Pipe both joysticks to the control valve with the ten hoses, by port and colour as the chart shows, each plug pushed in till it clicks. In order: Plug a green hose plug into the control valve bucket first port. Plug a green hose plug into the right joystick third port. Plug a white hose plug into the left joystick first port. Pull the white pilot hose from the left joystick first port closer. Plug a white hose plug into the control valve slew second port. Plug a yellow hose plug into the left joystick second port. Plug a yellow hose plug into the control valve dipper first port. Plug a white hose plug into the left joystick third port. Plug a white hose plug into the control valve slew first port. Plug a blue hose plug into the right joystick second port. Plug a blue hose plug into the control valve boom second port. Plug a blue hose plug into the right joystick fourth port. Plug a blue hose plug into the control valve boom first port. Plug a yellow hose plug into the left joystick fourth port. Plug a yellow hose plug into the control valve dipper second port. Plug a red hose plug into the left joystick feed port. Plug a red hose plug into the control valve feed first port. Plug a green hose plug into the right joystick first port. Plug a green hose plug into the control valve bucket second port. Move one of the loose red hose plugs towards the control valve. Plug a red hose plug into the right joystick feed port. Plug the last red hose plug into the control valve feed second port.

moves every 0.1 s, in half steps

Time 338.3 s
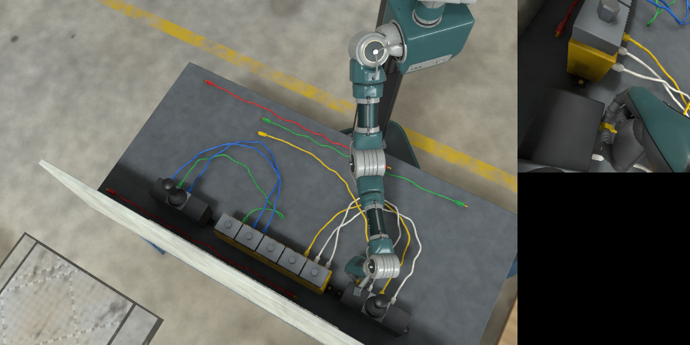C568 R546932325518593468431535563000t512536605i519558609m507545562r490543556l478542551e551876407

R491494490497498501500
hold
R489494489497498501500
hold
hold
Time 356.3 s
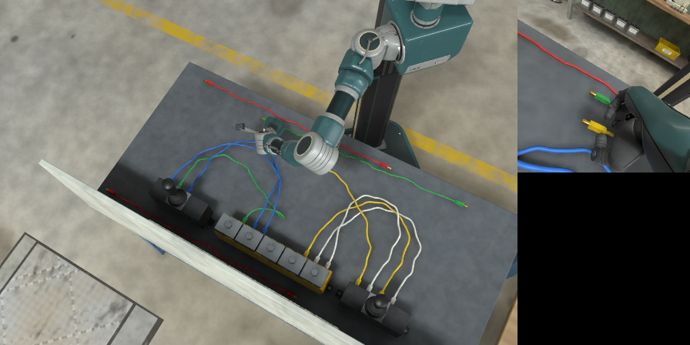C568 R467941465476597510540501592013t517527607i517567607m506544574r490540566l478539559e512835398

R495520502e507534503
R499514502
hold
hold
hold
hold
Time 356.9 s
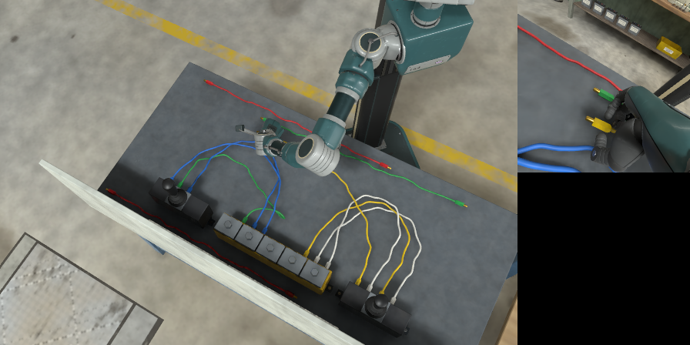C568 R467943465476597509540501592013t517527607i517567607m506544574r490540566l478539559e513839399

R501504503503500499500
R501506503e513524499
R501508503e516526498
R501500503500500500500e495498502
hold
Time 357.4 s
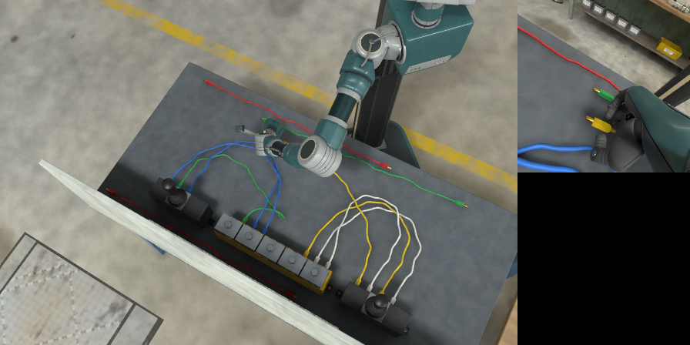C568 R467943465476597510540500592013t518527606i517567607m506544574r490540566l478539559e514841398

hold
R501500503
hold
hold
Rt500505500i500495500
R501502503e512518498
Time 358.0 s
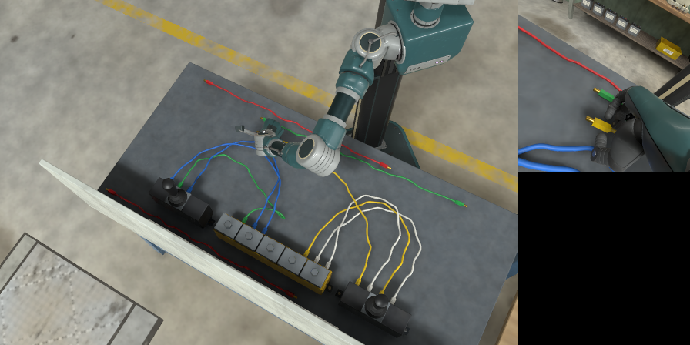C568 R467944466476597510540500592013t517527607i517566608m506544574r490540566l478539559e514840399

R501502503499498502500e514518497
R503500503497498501500t500502500i500495500e507508499
R503502503497500501500t500498499i501495500e499504502
Ri501495500e499506502
Rt500498500i501495500
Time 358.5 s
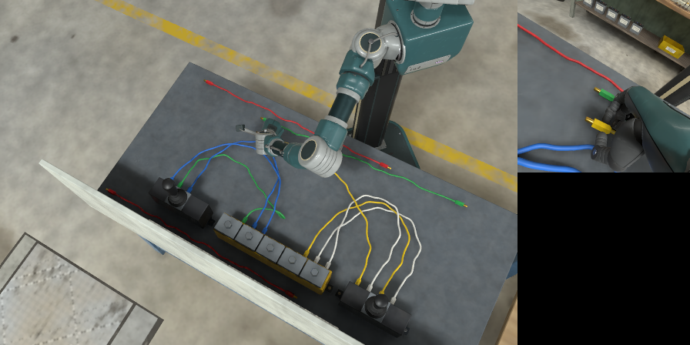C568 R467944466475597508539502592008t517529606i519559608m506544574r490540566l478539559e515841398

Ri500495500
Ri500495500
Ri500499499
Rt501510496i502491494m500500498r500500499l501500499
Rt502520491i504484488m500500497r500500497l501500497
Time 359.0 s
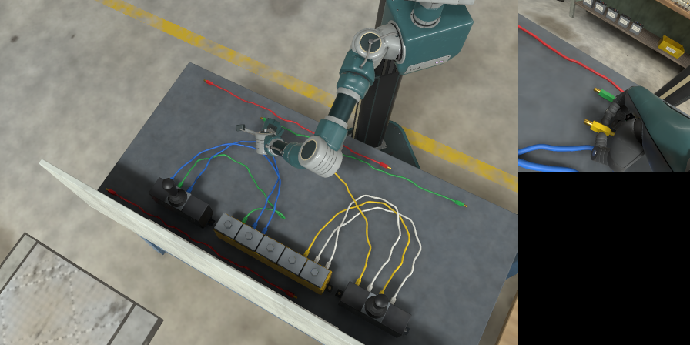C568 R467944466475596508539502592005t518529606i519554607m506543574r490540566l479539559e515841398

R501500503t503525487i505479484m500500497
Rt503524486i505479484m500500497r500500497
Ri505478484m500500497r500500497l500500498
Rt502524485i505477483m500500497l501500498
R501500503m500500497r500500497l501501498
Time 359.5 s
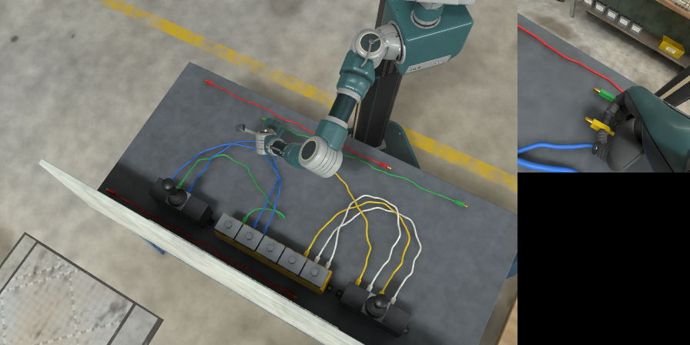C568 R467943466475596509539502592001t519533607i519555608m506544569r490540561l479539555e515841398

R501496503t502523484m500500497r500500497l500501498
R502488501
R503472499497492501500i506476481m500500497r500501497l500500498
R507456494497482501500
R513442484496474500500i506476480m500501498l500501498
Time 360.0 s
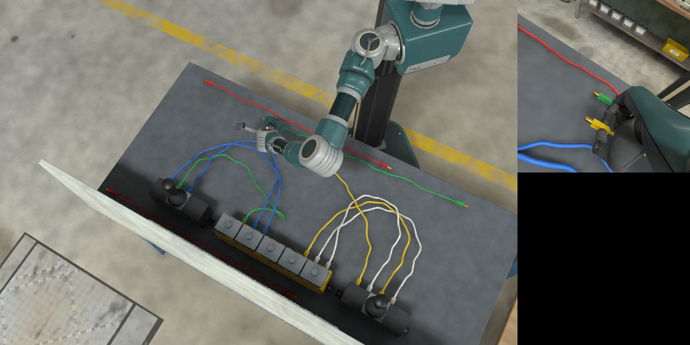C568 R467938465475597506534503594000t519534607i519555609m506544564r490541557l479540552e516835396

R518436468496470500500e523422481
R524440447495470502500m500501499r499501499
R532450429495468502500
R537464418496468500500
R539476412496468500500e582460480
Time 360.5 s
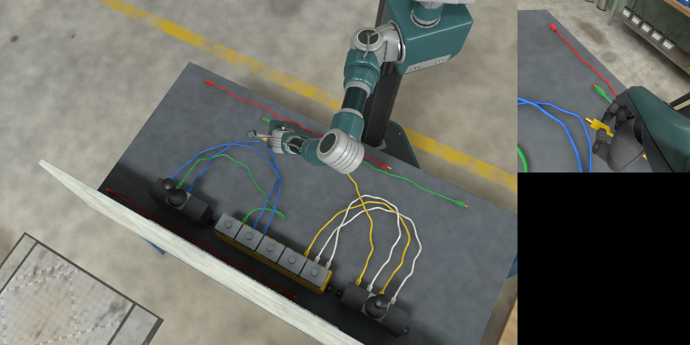C568 R473924451474596495508507599001t519534607i519555609m506545563r490542556l478541551e530816390

R539484412494470500500e580466486
R539488412494470500500e580474490
R540492410494468500500
R541494409494468500500
R539496408494468500500
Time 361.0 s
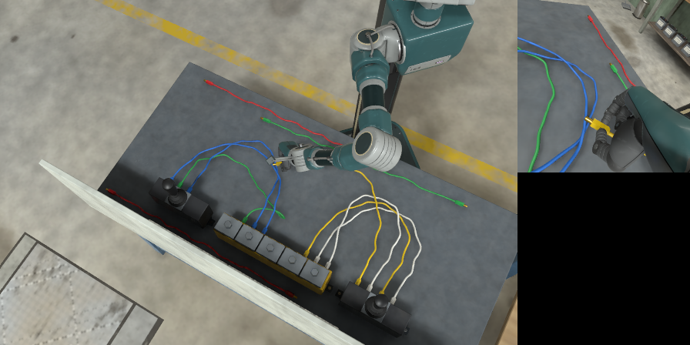C568 R484921426477596483480512597001t519534607i519555609m506545563r490542556l478541551e552810389

R538498410494468498500e572498504
R538500410494468498500e562498507
R540500410494468498500e555494508
R541500409494468498500e546496509
R539500408494468498500e542498509
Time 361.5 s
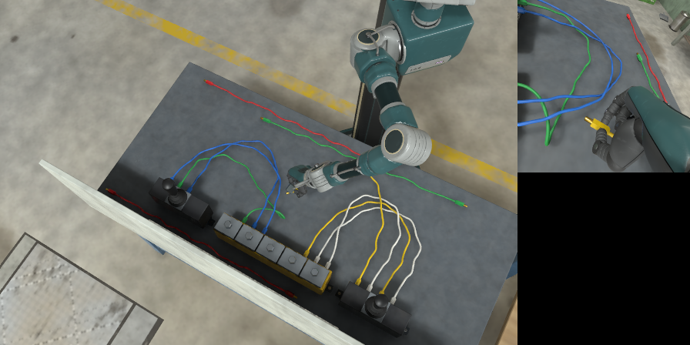C568 R496921399486595473450517585001t519534607i519555609m506545563r490542556l478541551e569808391

R537500407495468496500e527494507
R536502409495468496500e509492504
R528514412495468496500e496504498
R518528421495468496500e492520494
R505536437495470496500e484532491
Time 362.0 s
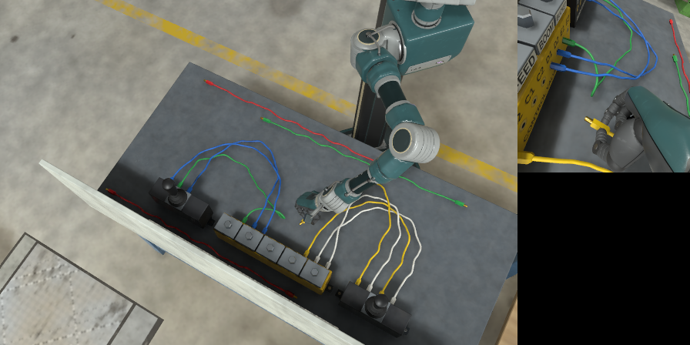C568 R505924374499595467428522566001t519534607i519555609m506545563r490542556l478541551e573809391

R498538454495470496500e476534490
R494534474495472496500
R494524484494478498500
R496510494496488498500
R500502500
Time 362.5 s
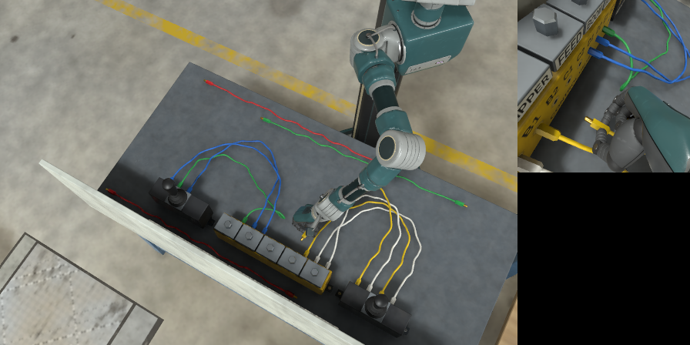C568 R504932366509593465417526549001t519534607i519555609m506545563r490542556l478541551e565813389

hold
hold
hold
hold
R487496490503492499500
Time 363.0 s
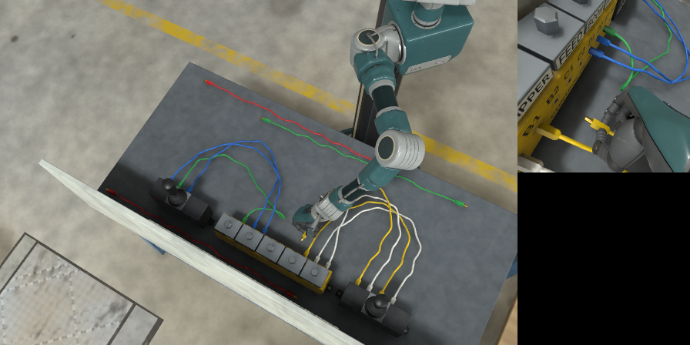C568 R504932366509593465416526548001t519534607i519555609m506545563r490542556l478541551e565813389

R473494476503484499500
R468494469501488498500e476512496
R474494469e493522497
R483496473e494520498
R490496478e496518498
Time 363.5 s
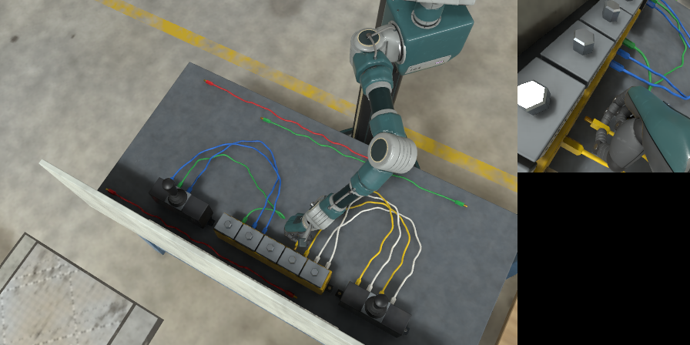C568 R497931358512594467414526543001t519534607i519555609m506545563r490542556l478541551e560815388

R490498487
R493498491
R493496491
R494498493
hold
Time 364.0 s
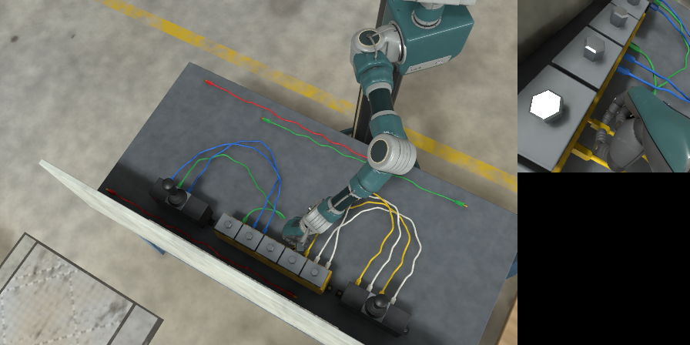C568 R496931355512594467414526543001t519534607i519555609m506545563r490542556l478541551e560818388

hold
hold
R496498494503504499500
R494496489505510498500
R493496486505514498500
R491496485505514498500
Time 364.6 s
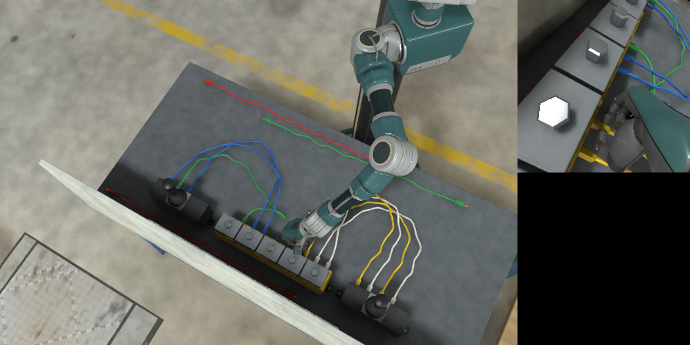C568 R495931354512594469417526548001t518534607i518555609m506545563r490542556l478541551e561821388

R489496485503512497500
R489496485503510497500
R491494485506508496500
R493494486506504496500
R494494493503502497500
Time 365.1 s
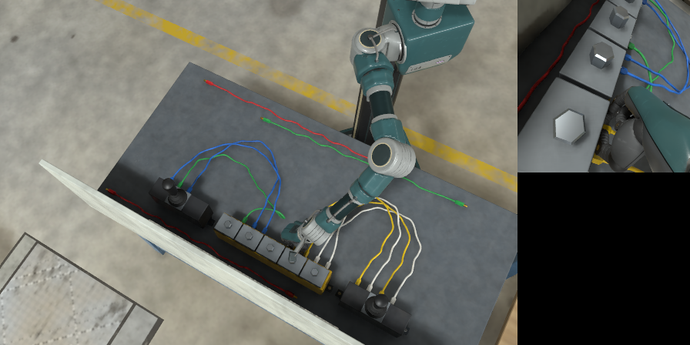C568 R495931353513596474422526556001t515534607i518556610m506545563r490542556l478541551e561825388

hold
hold
Re502510501
R494496493e518530503
Re529544508
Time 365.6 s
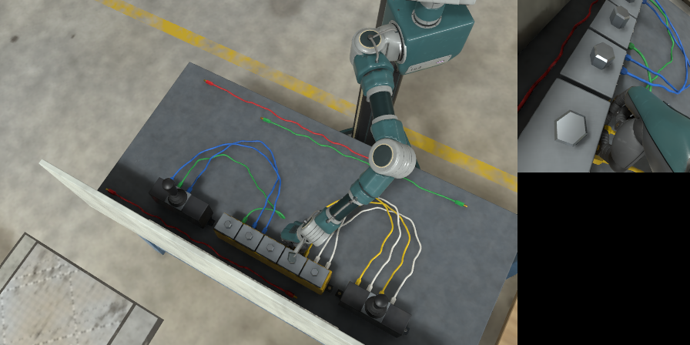C568 R495931353514596475422526557001t515534607i518556610m506545563r490542556l478541551e562827388

Re532554511
Re528560512
R492494492e526566515
Re522570520
Re516572524
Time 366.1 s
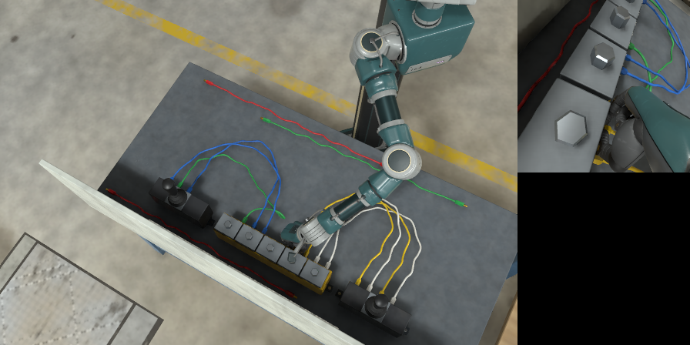C568 R495931353514596475422526557001t515534607i518556610m506545563r490542556l478541551e571843392

Re509572525
Re502572527
R490492492e496572529
Re489572532
Re482570533
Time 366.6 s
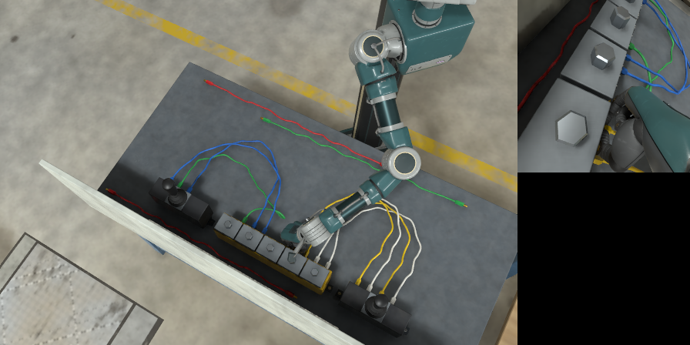C568 R495931353514596475422526557001t515534607i518556610m506545563r490542556l478541551e573862400

R490492492e474566535
Re467562536
R490492492497500503500e458560537
R490490492e454556537
Re447550534
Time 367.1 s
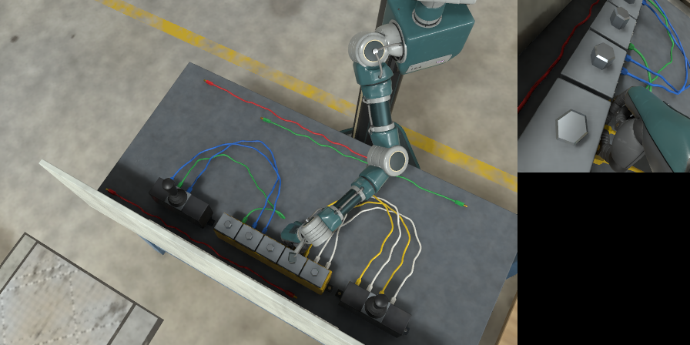C568 R495931353514596475422526557001t515535607i518556610m506545563r490542556l478541551e566879411

Re440546533
R491490490e434540533
Re430532531
Re427526530
Re423520528
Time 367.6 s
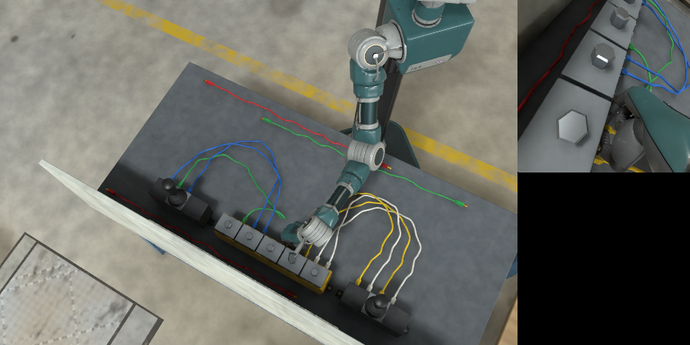C568 R495931353514596475422526557001t514535607i518556610m506545563r490542556l478541551e551890421

Rt505517489i505479485r500501500e426514525
R493490495492492503500t502506497i502492496e453516530
R496492500486484507500t500499500i500501500r500499500e473522538
R498494506485480509500r500499500e486524544
R501496509488482508500t500498499i499502499
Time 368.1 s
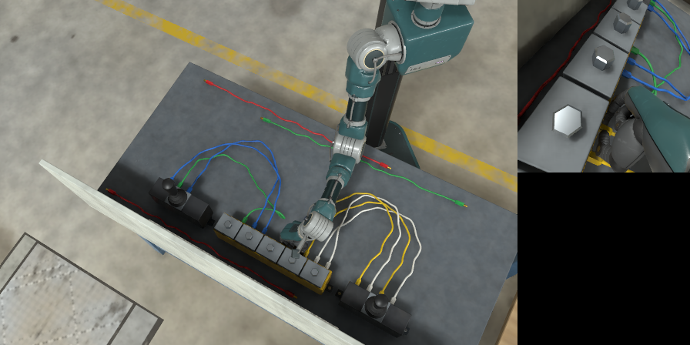C568 R495931353512595470416526548003t514533607i518557611m506545563r490541556l478541551e541896431

R502498510491488505500t500498499i499503499
R505498509t500495499i499507499m500500502r500500501l500499501
R505498509t501490500i499510499m500499505r500499502l501498503
R506496507t502493500i499507499m500500506r500499505l501498505
R507488509t503499500i500503499m500500506
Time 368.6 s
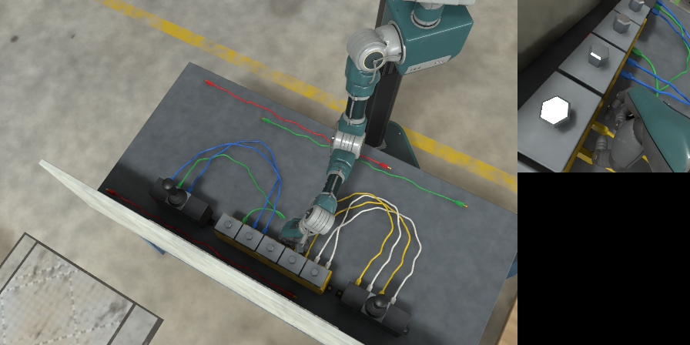C568 R495931355512594467413526542017t515524607i517567609m506544568r490540559l479539554e541898436

R510476513t502503500m500500506
R516464520m500499505r500500502l500500502
R524456525r500500502
R532458531501492503500r500500502l500500502
R538464533503482508500r500500502
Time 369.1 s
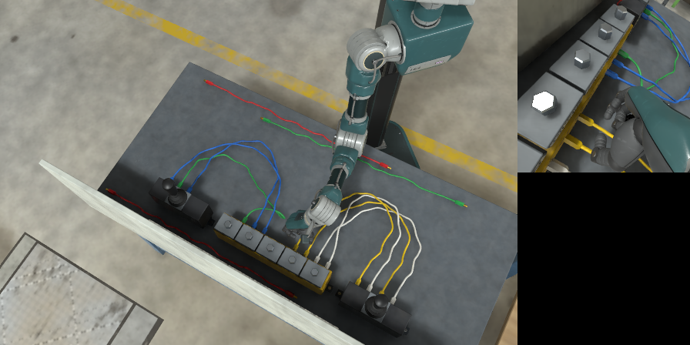C568 R499923359512594467413526542013t517527607i517567608m506543574r490540563l478539557e544900439

R542472533504474510500r500500502l501500502
R547480533505470513500r500500502e496516546
R549488534505468515500
R551492534503468514500r500500501
R551494533502472512500
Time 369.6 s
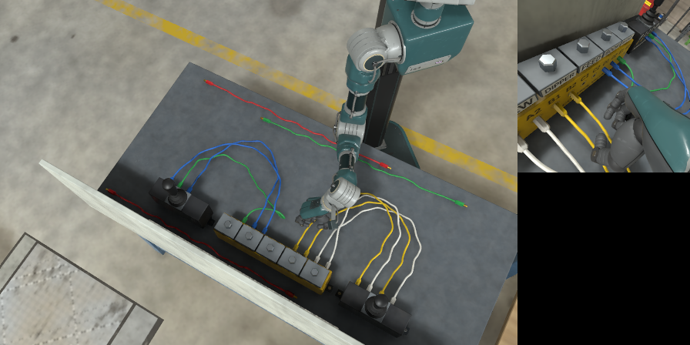C568 R512917369508596473402513516013t517527607i517567608m506543574r490540566l479539559e544905452

R548494531500478511500
R530496521500486506500
hold
hold
hold
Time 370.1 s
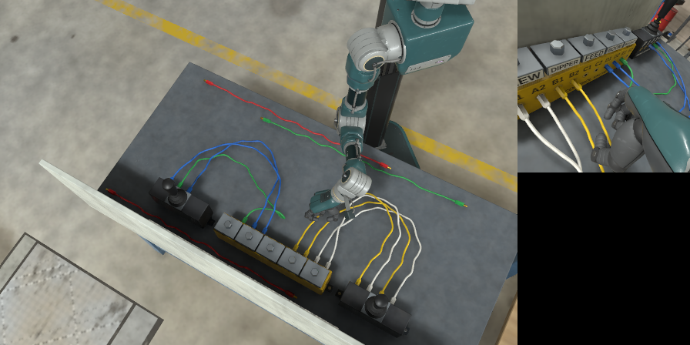C568 R518917373506596474400508505013t517527607i517567608m506543574r490540566l479539559e545906459

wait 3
R504498502
hold
hold
R501498503
hold
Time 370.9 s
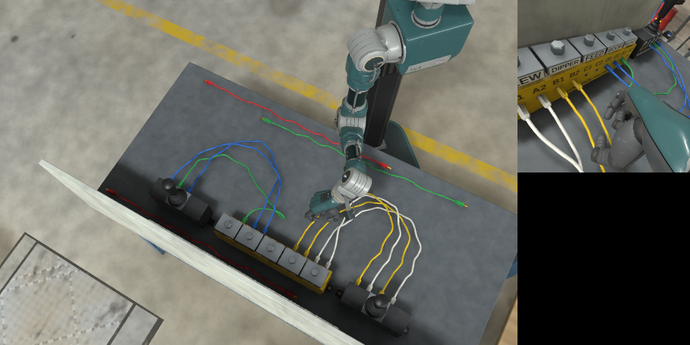C568 R518917373507596474400508505013t517527607i517567608m506543574r490540566l479539559e545906458

B498498504
B493492514
B486483529
B478474544
B472466556
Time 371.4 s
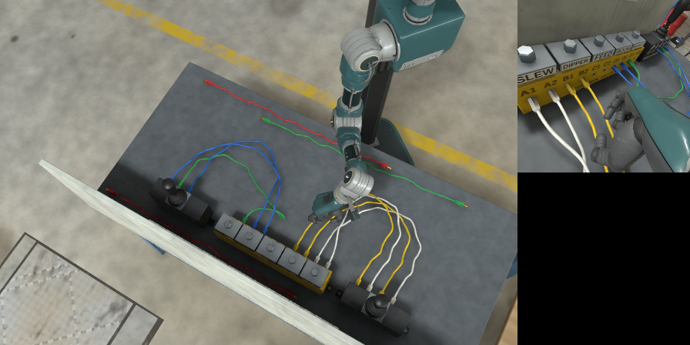C568 R521916371508596475400508498013t517527607i517567608m506543574r490540566l479539559e541906459

B468460566
B466456572
B465455574
B466456572
B468460567
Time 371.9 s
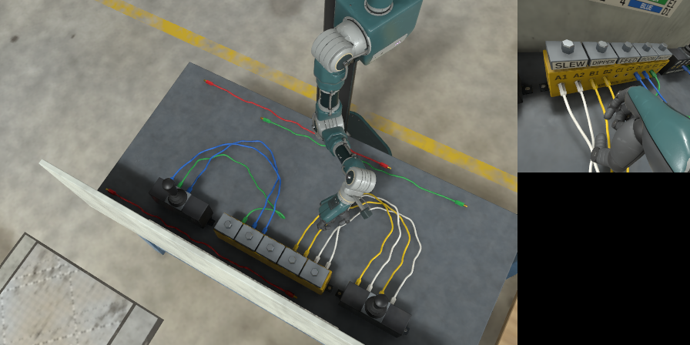C568 R528916368515596478405508470013t517527607i517567608m506543574r490540566l479539559e525906458

B472465559
B477471548
B484479535
B491489520
hold
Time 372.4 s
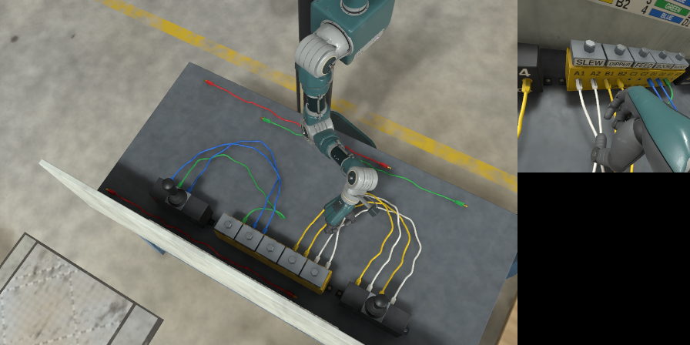C568 R533916367518596480410508457013t517527607i517567608m506543574r490540566l479539559e516906455

hold
hold
hold
hold
hold
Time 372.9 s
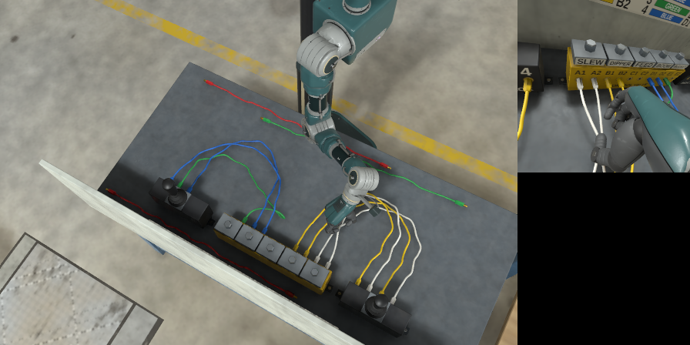C568 R533917367518596480410508457013t517527607i517567608m506543574r490540566l479539559e516906455

hold
hold
R508500516500496500500
R517500531499490502500
R527502550499486502500
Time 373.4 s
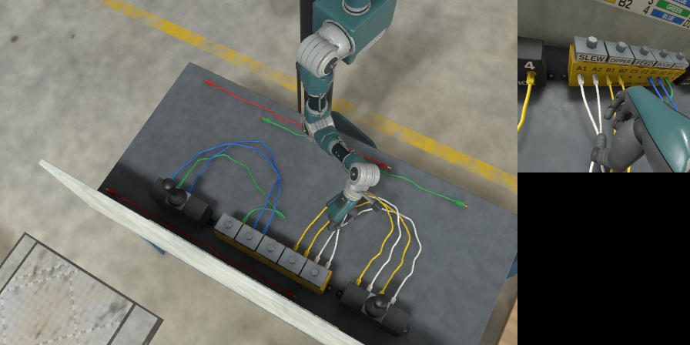C568 R536917371518596481412507453013t517527607i517567608m506543574r490540566l479539559e516906457

R534504564499484502500
R541506578499482502500e485504561
R546506587497482501500e483502567
R549506590497482501500e486500570
R551506591499482502500e471496553
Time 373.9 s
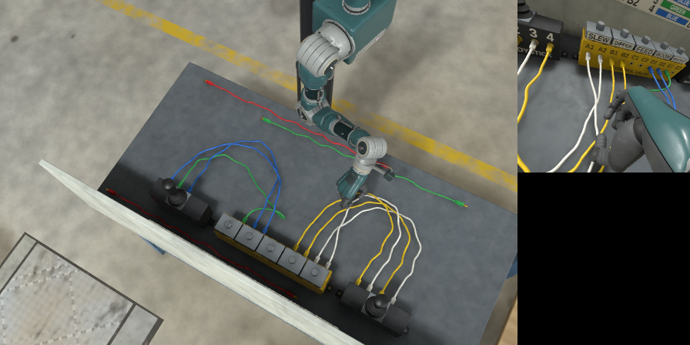C568 R547918392520596482421505439013t517527607i517567608m506543574r490540566l479539559e512907474

R551506591499482502500e460494538
R547508589499482502500e466494540
R549508590499482502500e480492548
R551506591499482502500e477492534
R551506591499482502500e471494516
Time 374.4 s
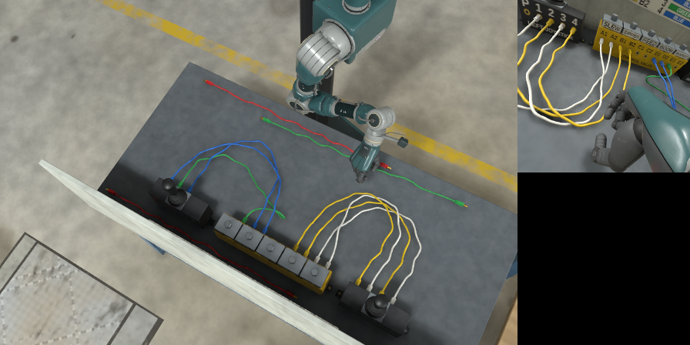C568 R560920416520597484431502427013t517527607i517567608m506543574r490540566l479539559e505905485

R548510587499482502500e477494519
R544528581499482502500e480490531
R540546571499482502500e477488529
R527560548500482500500e469490517
R515564526498482499500e464492502
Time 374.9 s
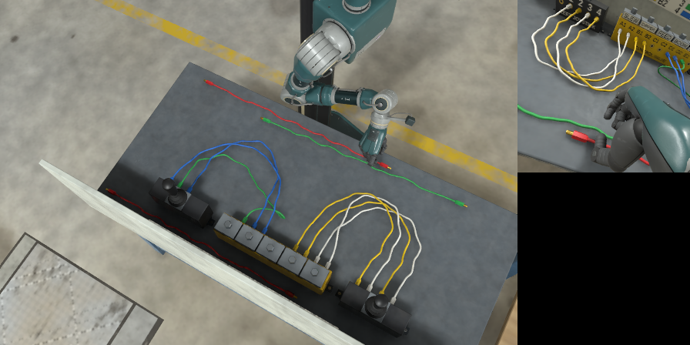C568 R569930434522597486444501417013t517527607i517567608m506543574r490540566l479539559e498903491

R507552509498484499500
R503536503500486500500
R502518501
hold
hold
hold
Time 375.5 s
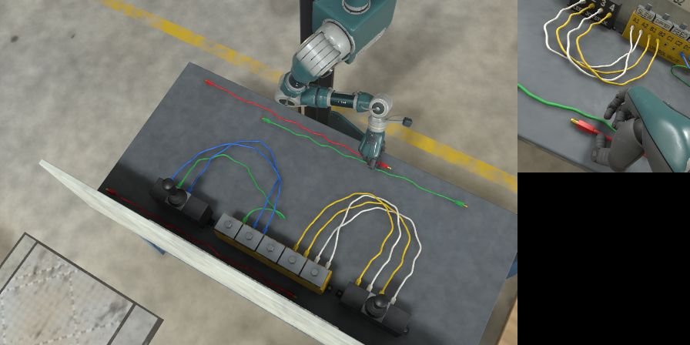C568 R570937434523597488450500413013t517527607i517567608m506543574r490540566l479539559e493902489

hold
hold
R502502501
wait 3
R510502496t500502499i500498499
R521506491t501505498i501495498m500500498r500500499l500500499
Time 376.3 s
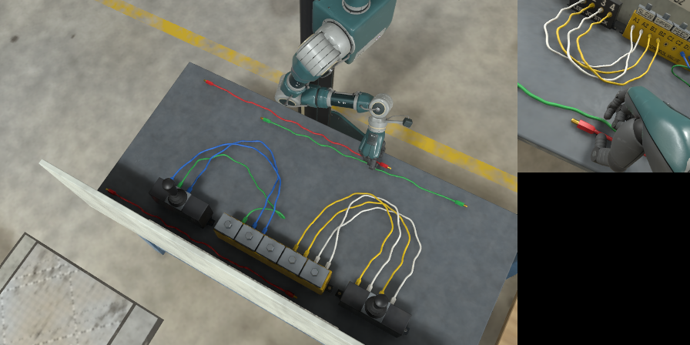C568 R571937434523597488450500413013t517527607i517566608m506543574r490540566l479539559e494903489

R523512492497498501500t500502499i500498499m500501500r500499500l500501500e517508481
R518518494t501504499i501496499m500500498r500500498l500500499e507508473
R510522496t500499501i500502501m500500501r500500501l500500501e499506471
R507522499t500498501e497502477
R508516508i499502501e500500489
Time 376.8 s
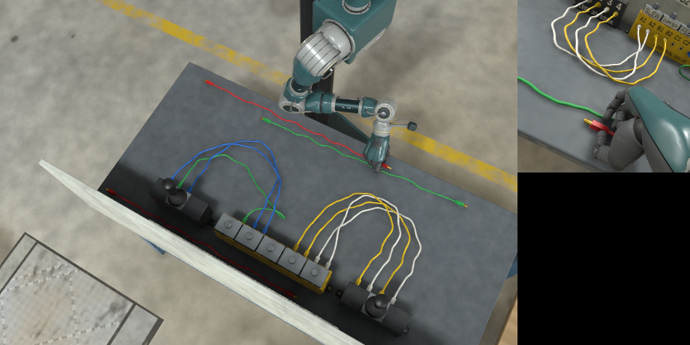C568 R575942432522597487451499413009t518530606i518564608m506543573r490540566l479539560e496904483

R509506515m500500501
R511500520
R509500519
R504504510
R501506503
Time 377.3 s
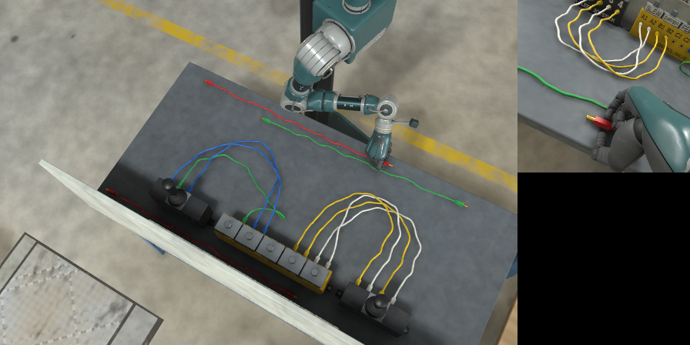C568 R577943436522597487451499413011t517529606i517565608m506543574r490540566l479539560e497904485

hold
hold
hold
R501502503
R501504503
R501506503502500501500
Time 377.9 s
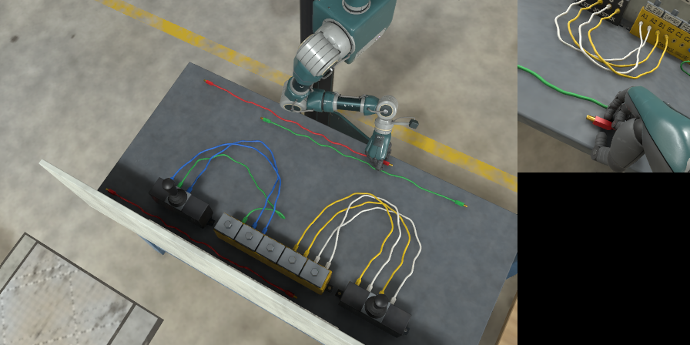C568 R577944436522597487451499413011t517529606i517565608m506543574r490540566l479539560e497904485

R503508503
R501500503500500500500
hold
hold
R502500501
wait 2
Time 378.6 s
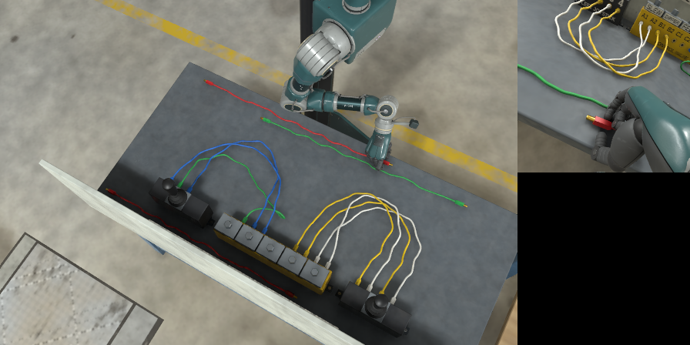C568 R577944436522597487451499413011t517529606i517565608m506543574r490540566l479539560e497904485

R501500503503502499500t500503500i500497500
R501502503t500505500i501495500
R502502501503500497500i501495500
R502500501505500498500i501495500
Ri500495500
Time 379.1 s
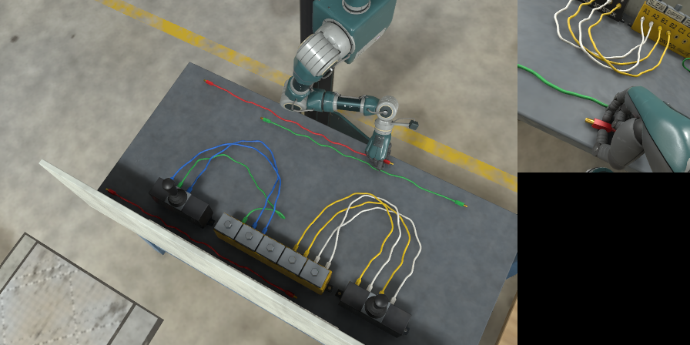C568 R577944436524597490451503413004t517533606i518561608m506543574r490540566l479539560e498904485

Rt500501498i500496497m500500499r500500499l500500499
Rt501511493i502488492m500500497r500500497l500500498
Rt503520488i505482487l501500497
Rt503521487i504481487m500500497r500500497
Rt503519490i504483491m500500497r500500497l501501497
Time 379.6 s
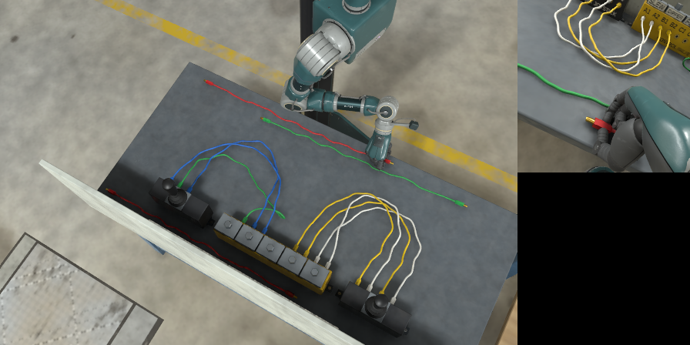C568 R577944436524597490450503413001t518535605i519557606m506544571r490540563l479539557e498904485

Rt501514493i502487494m500500497r500500497
Rt501510496i502490496m500500497r500500497l500500498
Rm500500497r500500497l500500498
Rm500500497l500500498
Rm500500497r500501497l500501498
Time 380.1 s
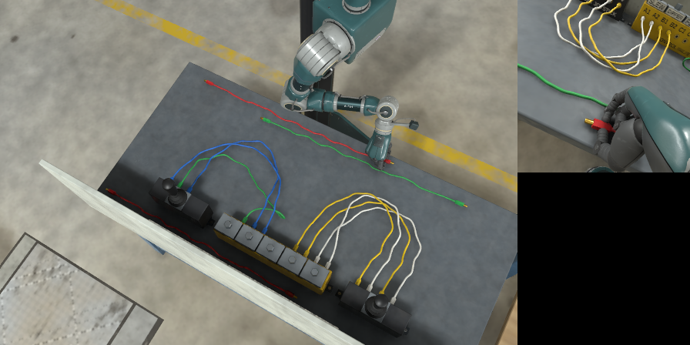C568 R577944436524597490450503413001t518534606i520557607m506544566r490540559l479540553e498904485

hold
Rt501508496i501493496l500500499
Rt500503499i500497499m500500501r500500501l500499500
Rt500499500i500501500r500499501l500499501
Rt500499500
Rt500498500i500501500
